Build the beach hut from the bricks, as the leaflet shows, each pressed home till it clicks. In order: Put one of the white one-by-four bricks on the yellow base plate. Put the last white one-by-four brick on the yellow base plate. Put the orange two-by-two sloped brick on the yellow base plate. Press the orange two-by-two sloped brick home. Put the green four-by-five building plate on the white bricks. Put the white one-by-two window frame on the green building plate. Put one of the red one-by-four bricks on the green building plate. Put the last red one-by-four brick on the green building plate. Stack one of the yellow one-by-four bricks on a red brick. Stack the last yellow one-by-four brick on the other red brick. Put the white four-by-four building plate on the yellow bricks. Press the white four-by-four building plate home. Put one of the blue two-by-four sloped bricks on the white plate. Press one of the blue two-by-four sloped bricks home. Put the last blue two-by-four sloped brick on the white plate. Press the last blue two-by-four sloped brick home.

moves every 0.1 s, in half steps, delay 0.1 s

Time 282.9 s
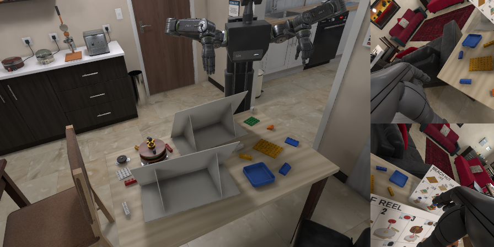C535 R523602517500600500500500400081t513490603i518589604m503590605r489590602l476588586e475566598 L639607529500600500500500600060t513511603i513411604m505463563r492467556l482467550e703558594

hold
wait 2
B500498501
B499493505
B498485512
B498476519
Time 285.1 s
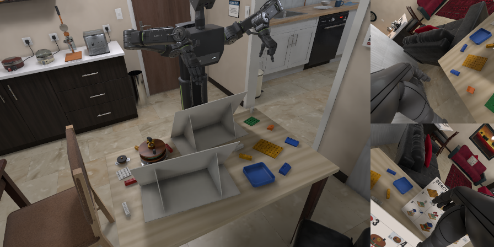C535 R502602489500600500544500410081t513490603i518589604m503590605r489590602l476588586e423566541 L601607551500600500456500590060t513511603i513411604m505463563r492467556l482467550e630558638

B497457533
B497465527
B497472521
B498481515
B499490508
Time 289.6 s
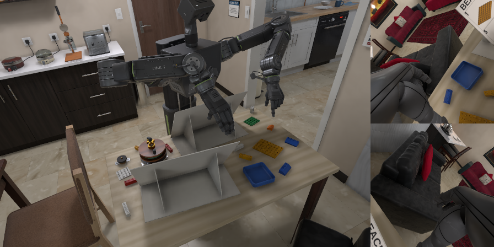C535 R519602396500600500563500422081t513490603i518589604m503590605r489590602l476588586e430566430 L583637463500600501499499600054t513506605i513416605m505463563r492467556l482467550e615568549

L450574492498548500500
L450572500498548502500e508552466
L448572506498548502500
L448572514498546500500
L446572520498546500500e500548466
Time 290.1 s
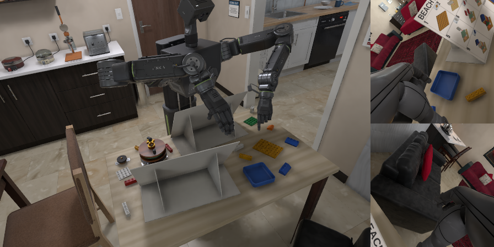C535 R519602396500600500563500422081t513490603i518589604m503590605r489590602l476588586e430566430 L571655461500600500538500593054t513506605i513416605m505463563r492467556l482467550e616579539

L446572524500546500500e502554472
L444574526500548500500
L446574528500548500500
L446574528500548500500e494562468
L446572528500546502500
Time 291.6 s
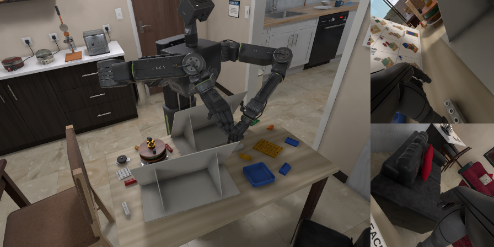C535 R519602396500600500563500422081t513490603i518589604m503590605r489590602l476588586e430566430 L549685471500600500587500549054t513506605i513416605m505463563r492467556l482467550e613601526

L516526514
L522542518500496500500
L522552518500496500500e500528508
L516552512e498530504
L508542506e496534504
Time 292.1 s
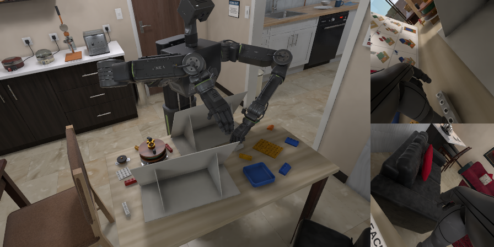C535 R519602396500600500563500422081t513490603i518589604m503590605r489590602l476588586e430566430 L552692473500600500586500550054t513506605i513416605m505463563r492467556l482467550e614605528

L502526502e498528506
Le498518504
hold
Lt500498500i500504500
Lt500495500i500507500
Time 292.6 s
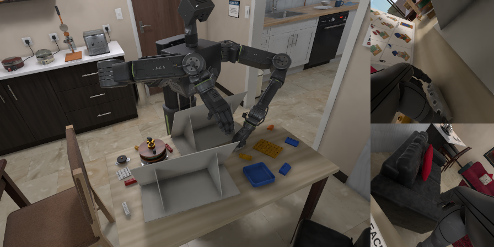C535 R519602396500600500563500422081t513490603i518589604m503590605r489590602l476588586e430566430 L554697474500600500586500551054t513506605i513416605m505463563r492467556l482467550e613610529

hold
Lt500496500i500506500
Lt500496500i500507500
Lt500496500
Lt500496500i500506500
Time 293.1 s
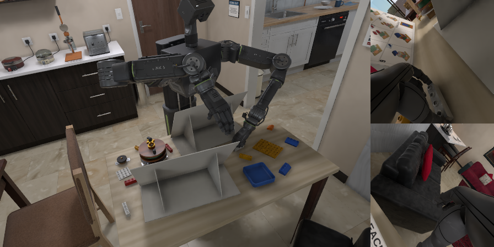C535 R519602396500600500563500422081t513490603i518589604m503590605r489590602l476588586e430566430 L554697474500600500586500551042t513500605i513426605m505463563r492467556l482467550e613610529

Lt500492500i500509500m500500499r500500499l500500499
Lt500482500i501518499m500500497r500500498l500500498
Lt501474499i502525497r500500497
Lm500500497l501500498
Lt501473498i502526496m500500497r500500498l501499498
Lr500500498
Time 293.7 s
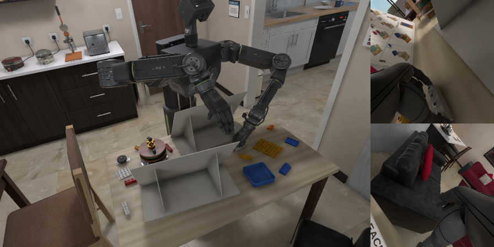C535 R519602396500600500563500422081t513490603i518589604m503590605r489590602l476588586e430566430 L554697474500600500586500551040t513499605i513428605m505463559r492467553l482467548e613610529

Lm500500497r500500498l500500498
hold
Lt502473498m500500497r500500498l500500498
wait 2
L498498504m500499498r500499498l500499498
hold
L498498504
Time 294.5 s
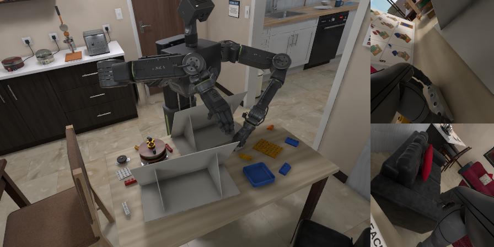C535 R519602396500600500563500422081t513490603i518589604m503590605r489590602l476588586e430566430 L554697474500600500586500551040t513498605i512428605m505463554r492466549l482466544e613610529

hold
Lr500499499
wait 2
L502476504
L510456502498498500500
L546450494498492500500r499499499
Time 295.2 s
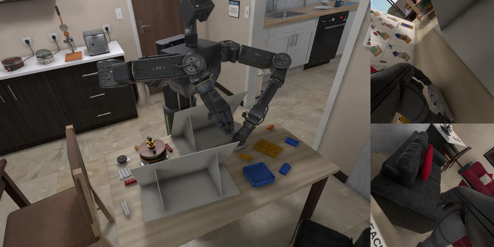C535 R519602396500600500563500422081t513490603i518589604m503590605r489590602l476588586e430566430 L554695474500600500586500551040t513498605i512428605m505462553r492465547l482465543e613609529

L584460485500486500500
L616474479500480500500
L630482475500478500500
L636488475498478500500e510508546
L636488475498478498500
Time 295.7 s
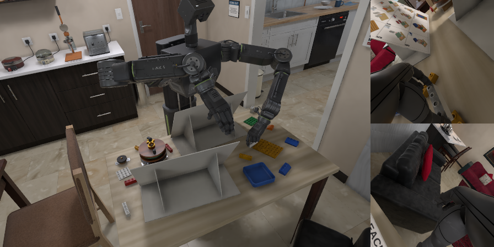C535 R519602396500600500563500422081t513490603i518589604m503590605r489590602l476588586e430566430 L574688470500600500579500561040t513498605i512428605m505462553r491464547l482465543e617606540

L632490477498478498500
L620496479500480498500
L584514487500486498500
L546528492500492498500
L516528498
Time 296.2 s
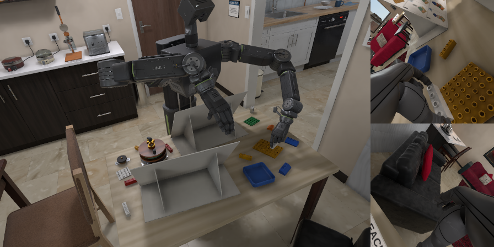C535 R519602397500600500563500422081t513490603i518589604m503590605r489590602l476588586e430566430 L599688465500600499570500571040t513498605i512428605m505462553r491464547l482465543e618609545

hold
hold
hold
hold
L494510500
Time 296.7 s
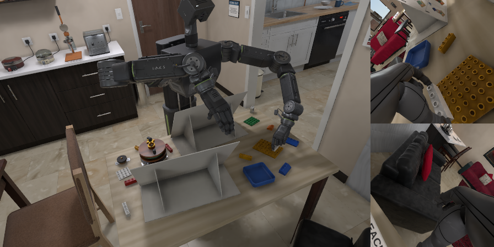C535 R519602397500600500563500422081t513490603i518589604m503590605r489590602l476588586e430566430 L600691464501600499570500572040t513498605i512428605m505462553r491464547l482465543e618612544

L492520496
L492522496
L494514498498498500500
L498508500
L498508502
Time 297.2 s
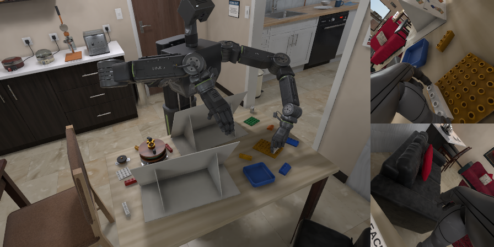C535 R519602396500600500563500422081t513490603i518589604m503590605r489590602l476588586e430566430 L599695463501600499569500572040t513498605i512428605m505462553r491464547l482465543e617614543

L500512502500500500500
L498514502
L500518502e496508490
L500518502
L500516502
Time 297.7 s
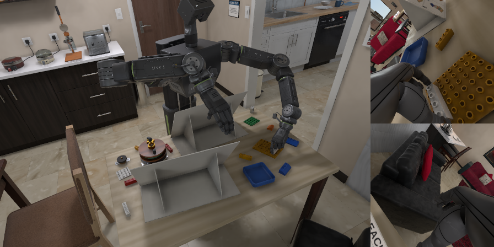C535 R519602397500600500563500422081t513490603i518589604m503590605r489590602l476588586e430566430 L599696463501600498569501572040t512498605i512428605m505462553r491464547l482465543e616615543

L498512504
L498506504t501473498
L500500504
hold
hold
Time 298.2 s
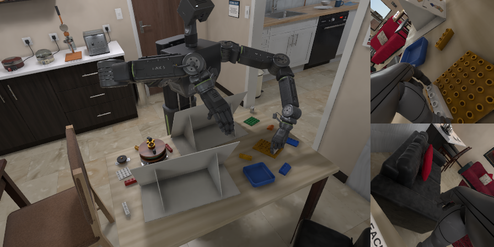C535 R519602396500600500563500422081t513490603i518589604m503590605r489590602l476588586e430566430 L599696463501600499569500572040t512498605i512428605m505462553r491464547l482465543e617615542

hold
Lt500480499i502520498
Lt500493500i501507500
L498500502t500501500i500499500
Lt500501500i500499500
Lt500502500i500498500
L500500502t500502500i500498500
Lt500505500i500493500m500500501r500501501l500500501
Lt500508500i500489500m500501505l501502502
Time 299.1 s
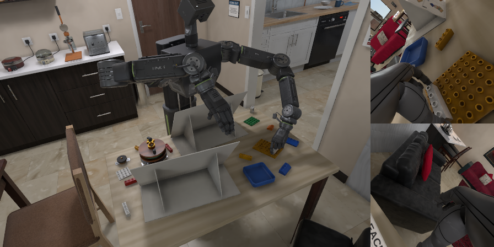C535 R519602396500600500563500422081t513490603i518589604m503590605r489590602l476588586e430566430 L599696463501600499569500572045t512502604i512425605m505462553r491464547l482465543e617614543

Lt500505500m500502506r500500504l500502504
Lt501501500m500501506r500501504l500501503
Lm500500505r500501506l500500502
L498498502l500499503
Lr500500504
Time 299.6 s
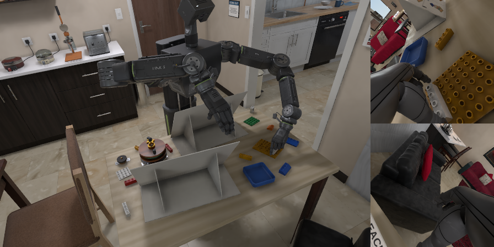C535 R519602396500600500563500422081t513490603i518589604m503590605r489590602l476588586e430566430 L599696463501600499569500572055t513507604i512414605m505464560r491466552l481467546e617615543

L500496502m500500501
L500492502m500500501
L500478502
L498460502
L498450502
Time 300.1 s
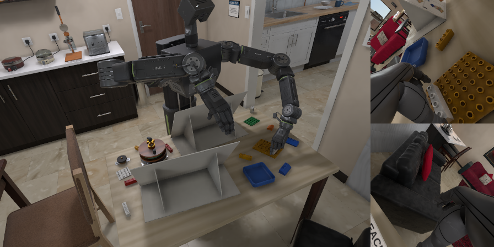C535 R519602396500600500563500422081t513490603i518589604m503590605r489590602l476588586e430566430 L599695463501600499569500572055t513506604i512414605m505464562r491466555l481466549e617614543

L498452502
L500468502
L500484502
hold
hold
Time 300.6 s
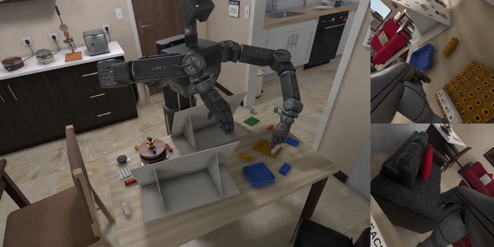C535 R519602397500600500563500422081t513490603i518589604m503590605r489590602l476588586e430566430 L599687464501600499569500572055t513506604i512414605m505464562r491466555l481466549e618609545

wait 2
Ri501500500r500493501l500499501
Rm501500500r500468497l501483506
Ri502500500m502500500r501447476l505456499
Rr502454458l506447476
Rr502476461l504464460
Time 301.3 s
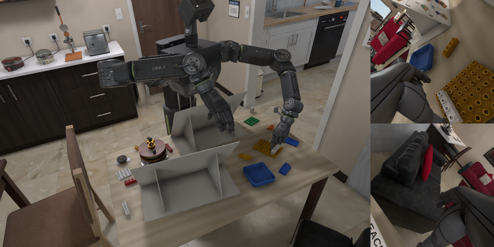C535 R519602396500600500563500422081t513490603i519589604m504590605r490558598l478569592e430566430 L599687464501600499569500572055t513506604i512414605m505464562r491466555l481466549e618609545

Rr500496477
Rr500499494l500501485
Rr500500495l500501495
R504500504492500500500r501499497l501500498 L502488508500496500500
R514498508480500498500r500501497 L508470516498488502500e508476522
